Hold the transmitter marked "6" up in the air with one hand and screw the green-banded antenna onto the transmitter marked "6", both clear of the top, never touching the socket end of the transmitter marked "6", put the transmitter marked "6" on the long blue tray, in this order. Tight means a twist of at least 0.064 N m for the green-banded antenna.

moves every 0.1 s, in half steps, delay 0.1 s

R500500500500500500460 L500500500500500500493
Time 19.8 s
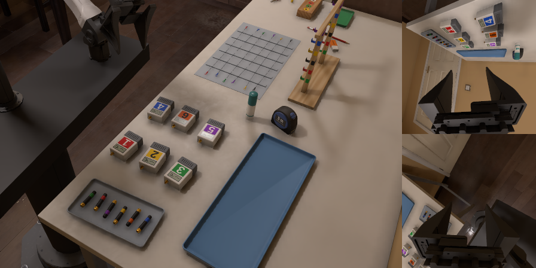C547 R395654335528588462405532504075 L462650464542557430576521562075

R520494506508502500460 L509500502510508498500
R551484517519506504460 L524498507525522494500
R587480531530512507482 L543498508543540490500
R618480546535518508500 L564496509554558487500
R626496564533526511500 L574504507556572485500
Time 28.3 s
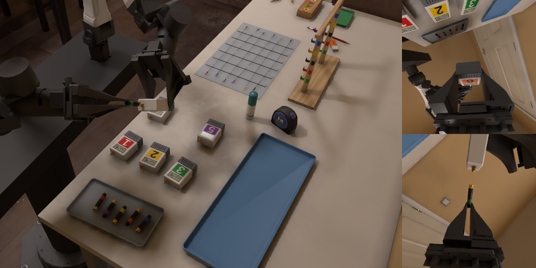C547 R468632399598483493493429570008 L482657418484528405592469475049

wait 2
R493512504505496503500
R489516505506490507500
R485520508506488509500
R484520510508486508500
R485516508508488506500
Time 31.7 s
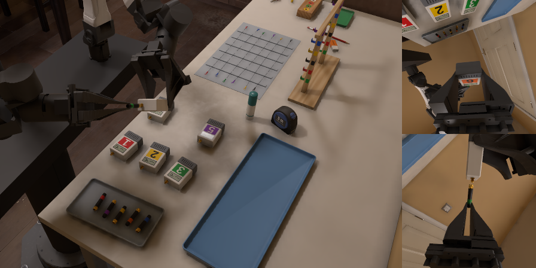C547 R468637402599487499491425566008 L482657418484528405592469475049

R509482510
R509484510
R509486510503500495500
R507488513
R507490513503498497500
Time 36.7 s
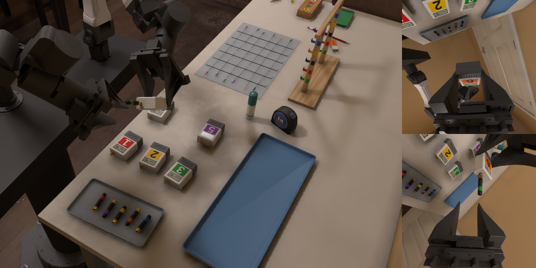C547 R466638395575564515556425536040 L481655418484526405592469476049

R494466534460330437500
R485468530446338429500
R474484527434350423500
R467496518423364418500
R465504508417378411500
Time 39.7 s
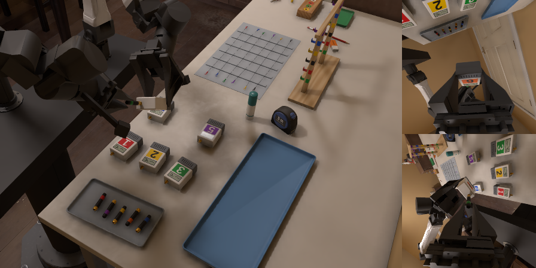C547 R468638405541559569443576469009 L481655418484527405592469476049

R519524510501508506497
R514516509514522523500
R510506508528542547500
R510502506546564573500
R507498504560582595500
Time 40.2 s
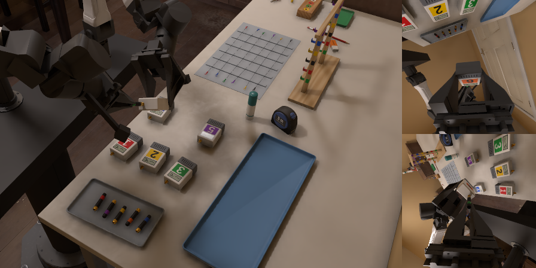C547 R469640406542559569433571479008 L482656419486528405592469477049

R505500503569594607500
R503500503572600614500
R501500504575604618500
R499498506578604621500
R498498509579606623500
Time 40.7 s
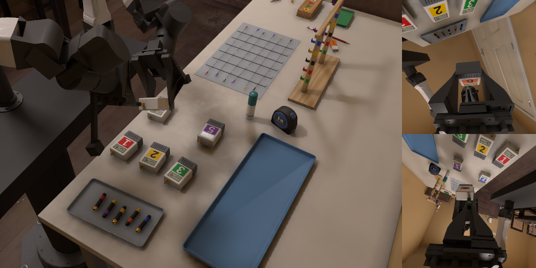C547 R470640405542560568410518540008 L482656419486528405592468477049

R498498509579606623500
R498504511579606625500
R498510511582608627500
R499510513582608627500
R501508514582606627500
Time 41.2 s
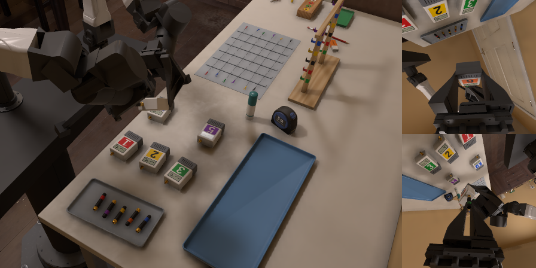C547 R470640405543559568459446573008 L482656418485528405592468477049

R501500514581606625500
R502492516583604624500
R501490514583604624500
R503488514583604622500
R506486515579602617500
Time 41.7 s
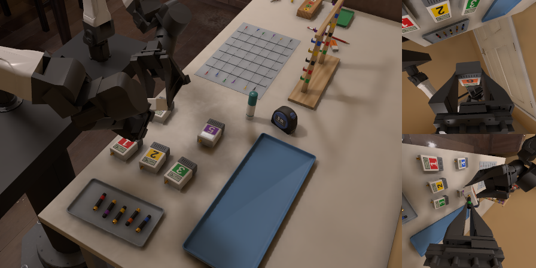C547 R469641405543560568546421540008 L481657419485528405592469476049

R508484515576598611500
R510484516569590601500
R510486516560580588500
R510488516544560564500
hold
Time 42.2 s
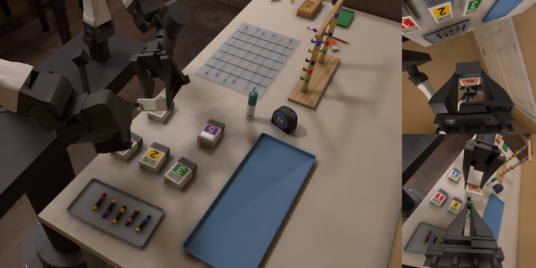C547 R468641405542560568590462477008 L481657419485529405592470476049

hold
R510488516507510504512
hold
hold
hold
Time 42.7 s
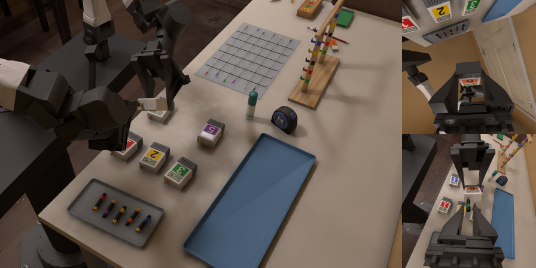C547 R469640407542560568590477464020 L481657419485528405592469476049

R502494500499498494516
R501494498486480475500
R503492495471456449500
R502492500452430421500
R501496504437410400500
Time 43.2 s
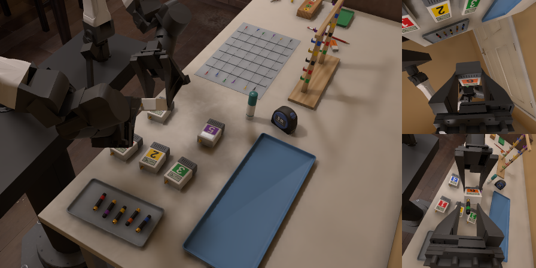C547 R470639407543559568590466473036 L481657419485528405592469476049

R494506501428398388500
R490516500421394383500
R491518498417390378500
R495518495417388374500 L490476492
R496510493416388370500
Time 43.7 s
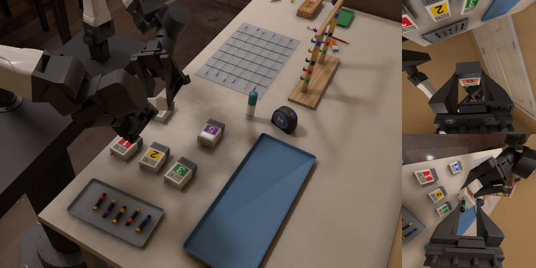C547 R470638408543558569550421536036 L482656419485528405592469476049

R499504488415388366500
R505508486415388366500
R507514486415388366500
R505510488413388367500
R504498489414388364500
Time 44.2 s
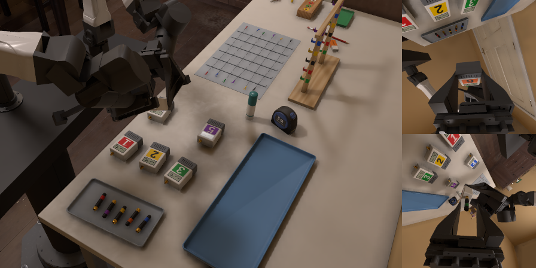C547 R469640408542559569460444572036 L482656418485527405592468476049

R504492489414388364500
R507490488416388364500
R516490488416390364500
R518490490416390364490
R519488491421394369500
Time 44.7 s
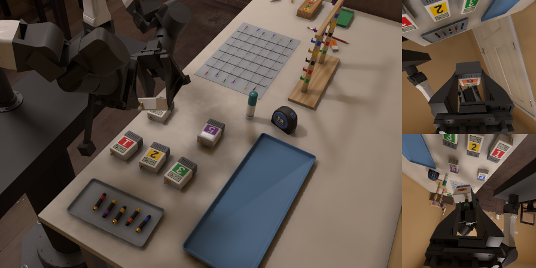C547 R468641407542560569409521536035 L482656418485527405592468476049

R519482493427400374500
R518476496436408386500
R516474500445420398500
R515472503459440423500
hold
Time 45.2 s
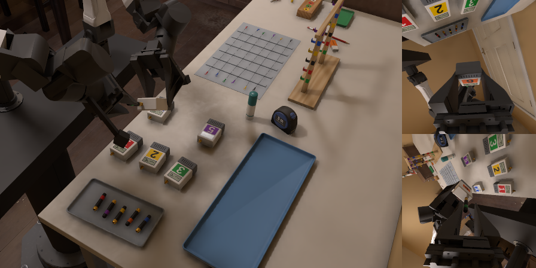C547 R469642406541560568436573475026 L482656418485527405592468476049

hold
hold
hold
hold
hold
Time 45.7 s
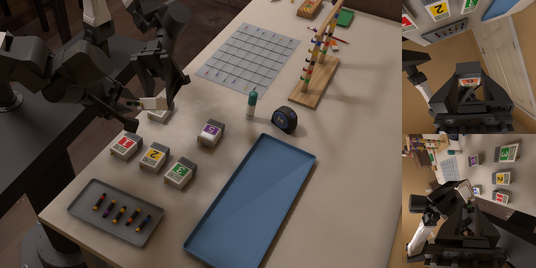C547 R470641406542560568452578461026 L482656418485527405592468476049

R497492505503498495492
R495496512505498497482
R495498514506498499500
hold
R496494511
R498494509507502503497
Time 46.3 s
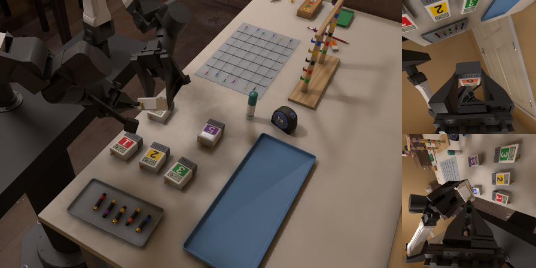C547 R470641407542560569452578461009 L482656419485527405592468476049

R499498506518520523500
R502500501530542548500
R504500499547566577500
R506498499561584601500
R504496499570598613500
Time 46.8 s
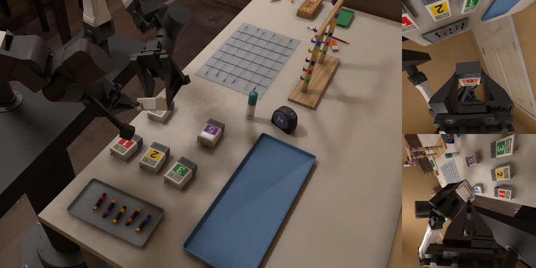C547 R470641407541559569437573474008 L481656418485527405592469476049

R500496502576604620500
R497494505579608623500
R497494507579610625500
R497492507580610627500
R500492508580610627500
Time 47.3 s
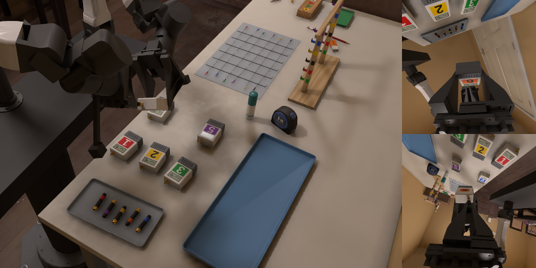C547 R470642406541560569410517539008 L482656418485527405592469477049

R506488507581610625500
R510488508583610622500
R508496508581610625500
R504502509580610629500
R502498510582610627500
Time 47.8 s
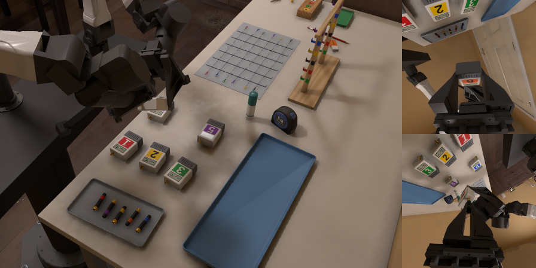C547 R469642406542559569462443573008 L482656418485527405592469477049

R502492510583610626500
R504488507583608626500
R506484507581608625500
R507480504576606622500
R509482504573602616500
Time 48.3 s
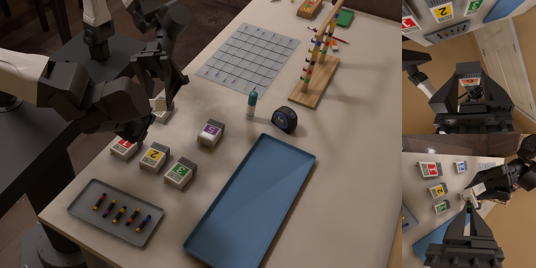C547 R469642407542559569551422536008 L481658419485529406592470476049

R509486504567594607500
R510490506557584593500
R509492504543564568500
R509492504527544545500
hold
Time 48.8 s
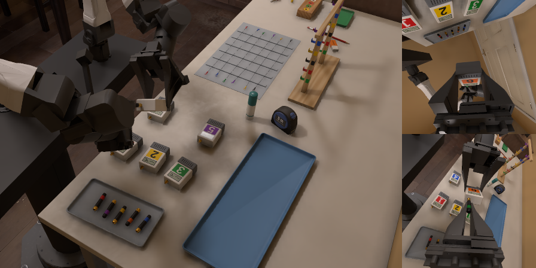C547 R469642407541559569590465476008 L481657419484529406592470476049

R507494504507514511512
hold
hold
hold
R500496502496498493516
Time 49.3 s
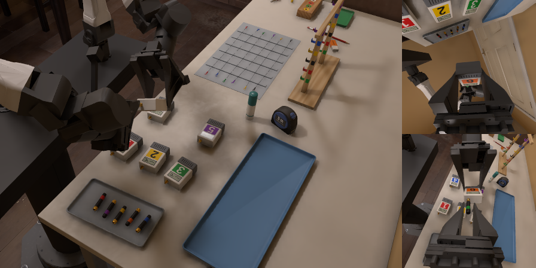C547 R470641408542559569591477465020 L481657419485528405592469476049

R502494500485480473500
R501492498471456449500
R502494500452430421500
R503496503439410397500
R497506505428398386500
